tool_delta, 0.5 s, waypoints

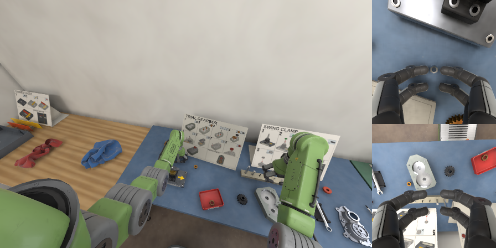R 407 603 280, 0 100 0, -97 0 24, 22, tips 18 -19 131, 18 19 130, -18 19 130, -18 -19 131. L -53 835 527, 0 100 0, -100 0 -5, 19, tips 18 18 131, 18 -17 131, -18 -18 131, -18 18 131. Base. Camera 833, 0 67 74, 100 0 0

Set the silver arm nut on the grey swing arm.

R500500500t500500500i500500500m500500500r500500500 L500499500500500500490t500497500i500505500m500509500r500491500 B500500500
